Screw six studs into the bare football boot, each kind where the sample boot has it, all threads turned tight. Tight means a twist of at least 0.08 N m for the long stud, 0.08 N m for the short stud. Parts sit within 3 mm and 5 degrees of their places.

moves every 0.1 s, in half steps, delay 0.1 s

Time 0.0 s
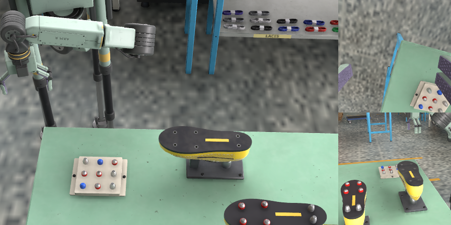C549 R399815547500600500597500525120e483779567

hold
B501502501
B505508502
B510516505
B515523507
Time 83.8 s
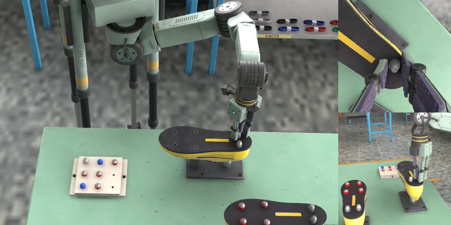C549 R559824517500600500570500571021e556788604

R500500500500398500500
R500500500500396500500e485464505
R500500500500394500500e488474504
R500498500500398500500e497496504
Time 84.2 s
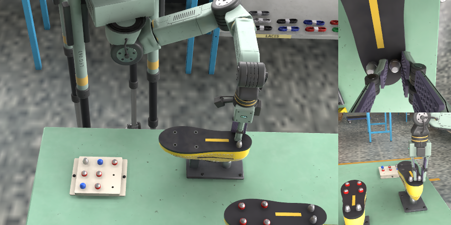C549 R559824517500600500503500600021e553782605

R502500499500396500500
R502500499500396500500e500498500
R500498500500394500500e499498503
R500500500500406500500
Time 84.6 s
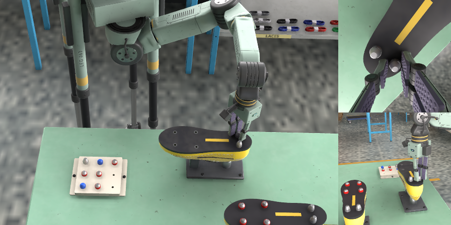C549 R559824517500600500426500567021e553780605

R501500502500428500500e501502502
R501490502500454500500e505512497
R500472500500480500500e501504493
R479456497500486500504
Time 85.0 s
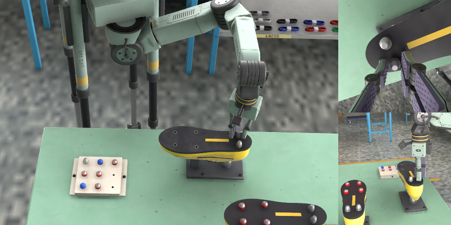C549 R560821517500600500407500536021e553780605

R440454496500478500500
R408462495500468500500e490480489
R396472494500464500500e493486486
R396482494500464500500e495492480
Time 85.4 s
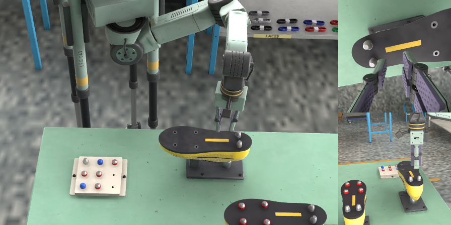C549 R543813516500600500401500516025e550776603

R394486495500464500500e494492474
R392492494501464502500e496498466
R392496494501464502500e497502459
R392502494501464502500e499510449
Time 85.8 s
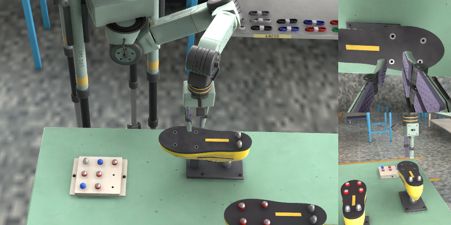C549 R520811515501600500401501490025e549775596

R394506493501464502500e493502450
R391512492501462502500e490504445
R392518494501462502500e491512437
R398526493498464501500e489512438
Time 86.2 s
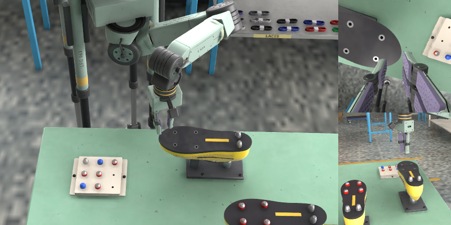C549 R497813513500600500407501463025e547776584

R401536494498464501500e487512437
R406546495501464502500e485520434
R412560495501464502500e487534428
R424574495501462502500e488530439
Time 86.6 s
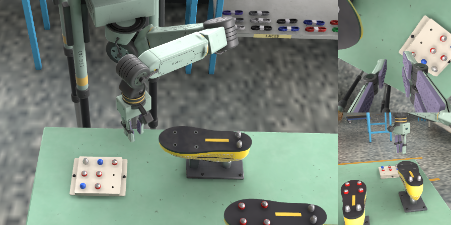C549 R477823512501600500420501440025e544780570

R437584495498462501500e493536450
R454586498498464501500e496546455
R470582499499464503500e499538471
R486566498499466503500e501520488
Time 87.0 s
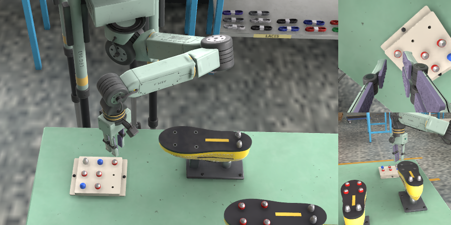C549 R467841511500600500439500421025e542787560

R496546500498474501500
R500528500500484500500
R502512499
R500502500
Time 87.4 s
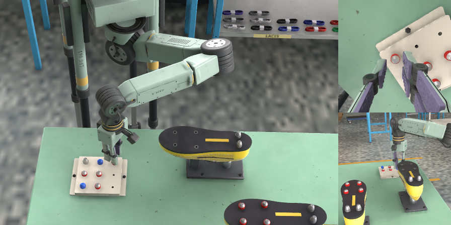C549 R466848511500600500450500414025e542789560

hold
hold
R500512500
R499526498
R499530498
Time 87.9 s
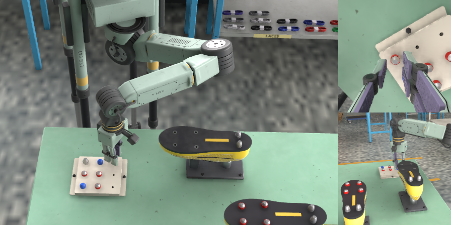C549 R466850511500600500450500414025e543789559

R500524500
R499514503
R500508500
hold
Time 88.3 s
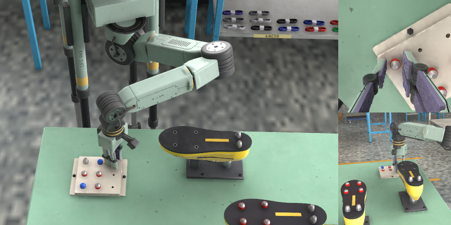C549 R466854511500600500449500414025e543791559

hold
R500500500500500500483
hold
hold
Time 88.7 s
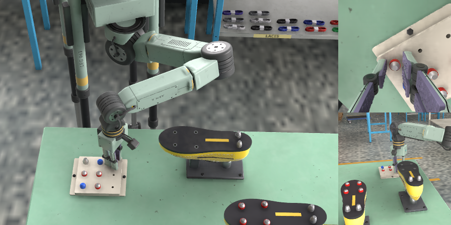C549 R466854511500600500449500414019e543791559

hold
hold
hold
hold
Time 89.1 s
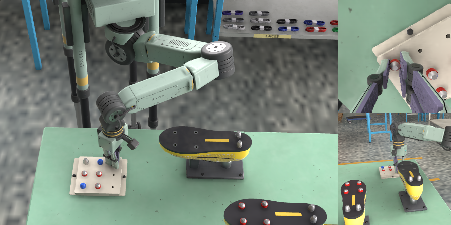C549 R466854511500600500449500414015e543791559

hold
R500482500
R500458500500496500500
R504430500500482500500e497474513
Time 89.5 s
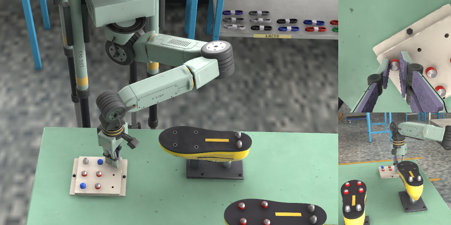C549 R466850511500600500450500413015e543789560

R512412501500470500500e500488509
R524404504500462500500e504484518
R537406506502460499500e505468533
R551412508502460499500e508460547
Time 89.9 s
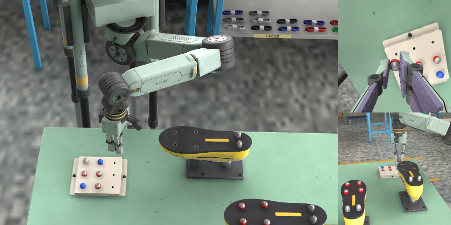C549 R471830512500600500474499403015e543784564

R563422509502460499500e512466555
R576430509500458500500
R581444511500460500500
R589456512502462499500
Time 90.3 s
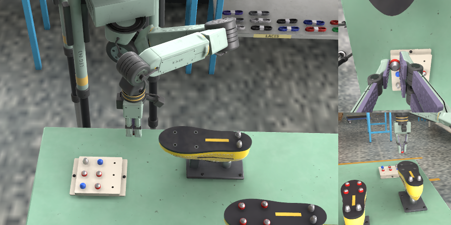C549 R486816514499600499503499400015e546778577

R594464513502460499500
R599472515502460499500e516498564
R601482514499460498500e516506559
R601494514499460498500
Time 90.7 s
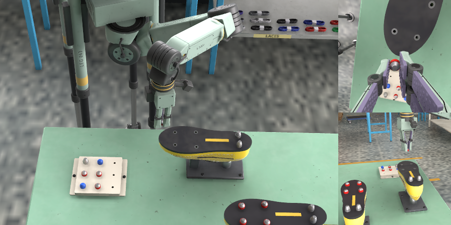C549 R504810517499600500528500404015e549777588

R598504513502460499500e504494558
R589516512502460499500e500490554
R567522509499462498500e502496539
R543526505499470498500
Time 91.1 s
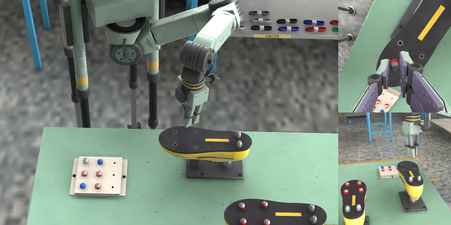C549 R525812519499600500558500418015e551777602

R524526504500478500500
R509516500500488500500
hold
hold
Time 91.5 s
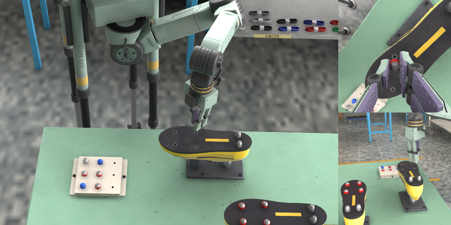C549 R528816520499600500566500425015e552778604

hold
hold
R500512500500490500500
R500524500500480500500
R500528500500476500500
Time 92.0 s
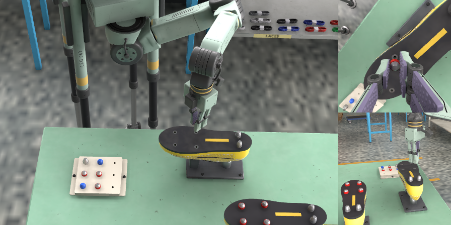C549 R528818520500600500571500430015e552778604

R500526500500478500500
R500520500500486500500
R500514500
R500510500
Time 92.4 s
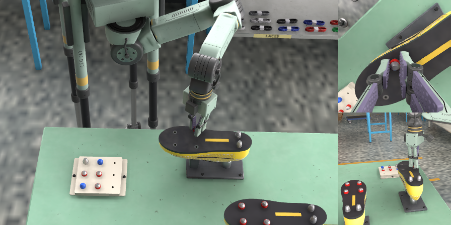C549 R528822520500600500578500438015e552778605

R500508500500504500500
R500504500500522500500
R500502500500544500500
R500502500500574500500
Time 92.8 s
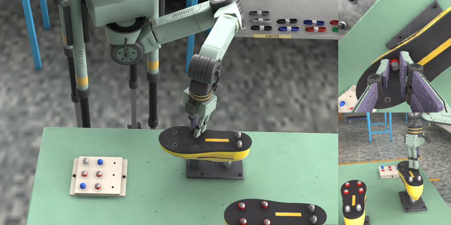C549 R528823520500600500568500426015e553780605

R500502500500596500500e521548483
R500502500500606500500
R500502500500610500500e513532489
R500502500500610500500e506518495
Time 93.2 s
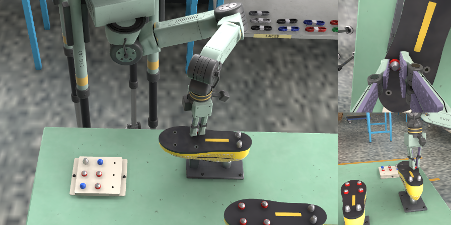C549 R528823520500600500501500400015e556788601

R500502500500608500500e499498503
R500502500500610500500e502506499
R500502500500608500500e499498503
R500502500500606500500e499498503
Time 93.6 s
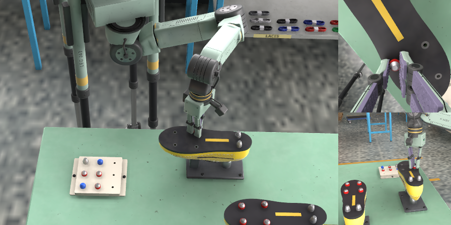C549 R528823520500600500429500429015e556788601

R500502500500606500500e499496503
R500502500500606500500e502504499
R500502500500608500500e500500500
R500502500500608500500e501504497
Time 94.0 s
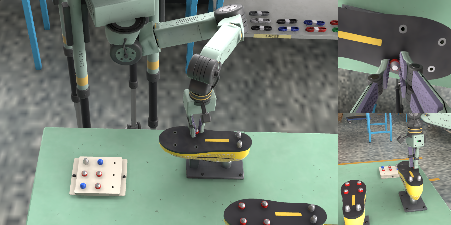C549 R528823520500600500400500499015e556788601

R500502500500608500500e501502502
R500502500500606500500e498496501
R500502500500608500500e500500500
R500502500500610500500e500500500
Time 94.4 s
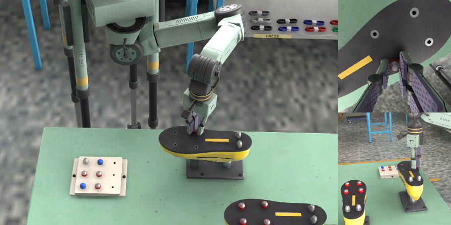C549 R528823519500600500428500570015e556788602

R500502500500610500500e503508496
R500502500500608500500e501502497
R500502500500606500500e501502497
R500502500500608500500e497492504
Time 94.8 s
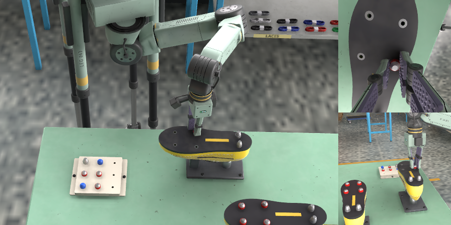C549 R528823520500600500499500600015e556789601

R500502500500608500500e501504497
R500502500500610500500e500500500
R500502500500606500500e503508496
R500502500500608500500e498498501
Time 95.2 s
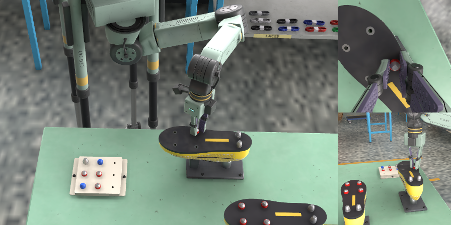C549 R528823520500600500570500571015e556789601

R500502500500608500500e503508496
R500502500500608500500e502506499
R500502500500600500500e502506499
R500502500500564500500
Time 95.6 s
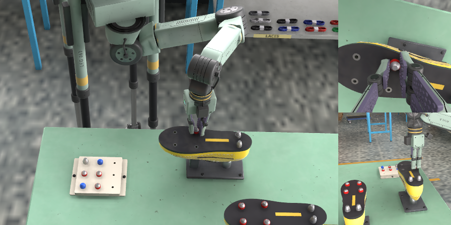C549 R528823520500600500600500503015e556790601

hold
hold
hold
R500502500500478500510
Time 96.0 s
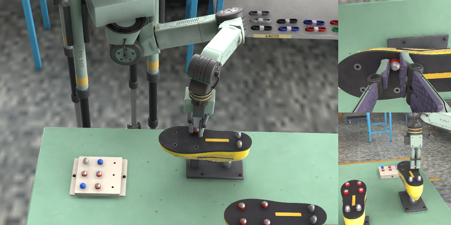C549 R528823520500600500600500492015e557790600

R500502500500450500506
R500500500500420500500e487462515
R500498500500402500500
R500498500500390500500
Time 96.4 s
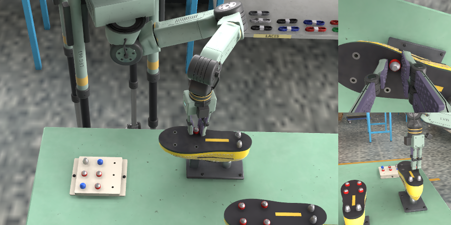C549 R528823520500600500590500543021e554784603

R502500499500390500500e489476510
R502498499500386500500e494488505
R500500500500390500500e498498501
R500500500500390500500e502504499
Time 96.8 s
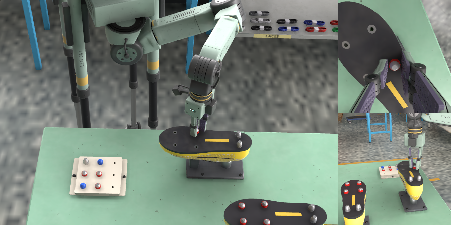C549 R528823520500600500531500595021e553780605

R500500500500390500500e500500500
R500500500500388500500e502504499
R500500500500390500500e498498501
R500500500500388500500e500500500
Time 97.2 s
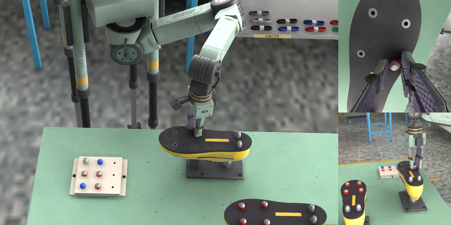C549 R528823520500600500453500588021e553780605

R502500499500388500500e502502499
R500500500500388500500e498496501
R500500500500390500500e500502500
R501500502500390500500e500500500
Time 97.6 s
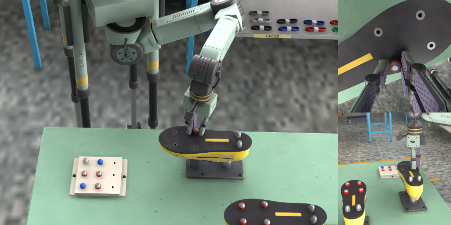C549 R528823520500600500407500536021e553780605

R500500500500388500500e500500500
R500500500500388500500e500502500
R500500500500388500500e498498501
R501500502500388500500e502502499
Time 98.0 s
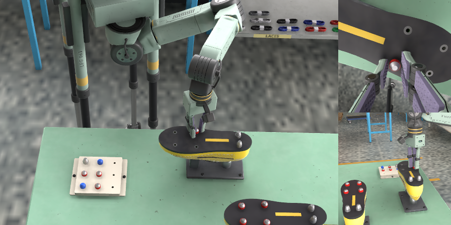C549 R528823520500600500415500448021e553780605

R499500503500390500500e500498500
R500500500500388500500e500500500
R500500500500388500500e499500498
R500500500500388500500e497496499
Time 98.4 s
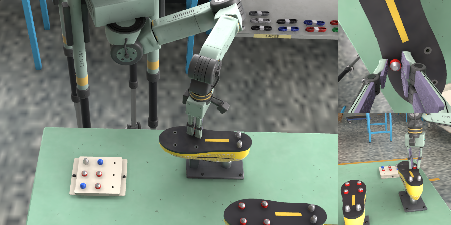C549 R528823520500600500480500402021e553780605

R500500500500390500500e501502497
R500500500500390500500e496492502
R500500500501392502500e493486504
R498500501500410500500e496492502
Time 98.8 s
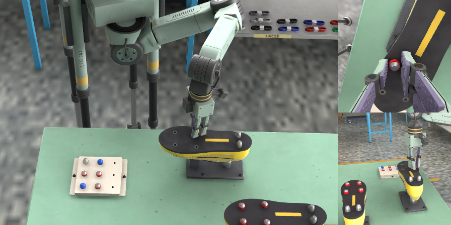C549 R528823520500600500555500417021e552778605

R500500500500438500487
R500500500500486500500
R500500500500532500500
R500500500500572500500e518538487
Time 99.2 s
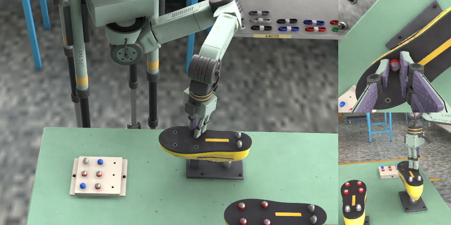C549 R528823520500600500568500427016e552779605

R500500500500598500500
R500498500500606500500
R500498500500606500500
R500498500500608500500e505516493
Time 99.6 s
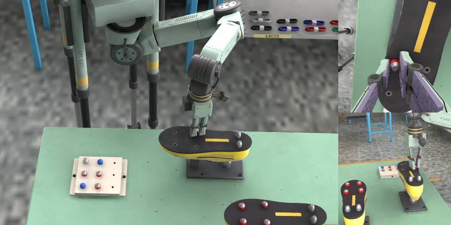C549 R528823520500600500500500400015e556788602

R500498500500606500500e498496501
R500498500500606500500e498496501
R500498500500610500500e500500500
R500498500500610500500e502504499
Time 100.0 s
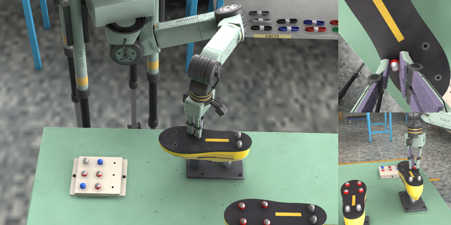C549 R528823520500600500438500422015e556788602

R500498500500610500500e497492504
R500498500500606500500
R501498502500606500500e498496501
R501498502500608500500
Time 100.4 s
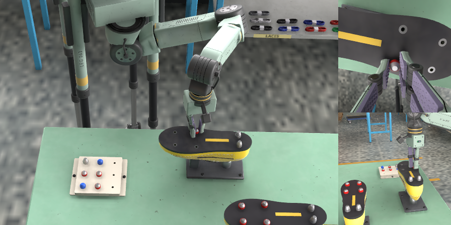C549 R528823519500600500400500499015e556789601

R501500502500608500500e498496501
R501498502502606499500e498494501
R501498502500606500500e496492502
R501498502500608500500e501502497
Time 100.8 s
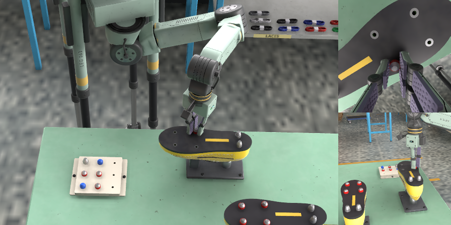C549 R528823519500600500429500570015e556788602

R501500502500608500500e499498498
R503498501502608499500e501502497
R503498501502610499500e499500498
R503498501500608500500e498494501
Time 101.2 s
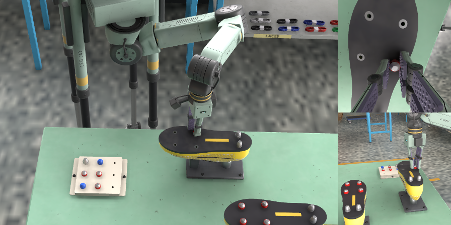C549 R528823520499600500499500600015e556789601

R502500499499608498500e498496501
R502498499499606498500e500498500
R502498499500606500500e501504497
R502498499500608500500e500500500
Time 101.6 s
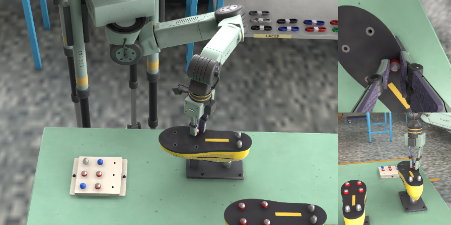C549 R528823520500600500563500577015e556788601

R502498499499606498500e502504499
R502498499499606498500
R502498499500600500500e503508496
R502498499500564500500e496488506
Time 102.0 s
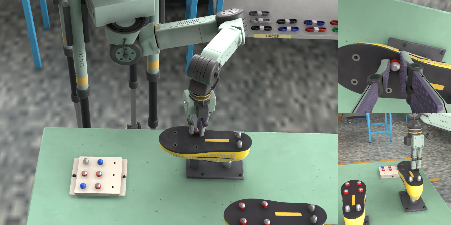C549 R528824520500600501600500503015e557791600

hold
hold
hold
R499498498499478498510
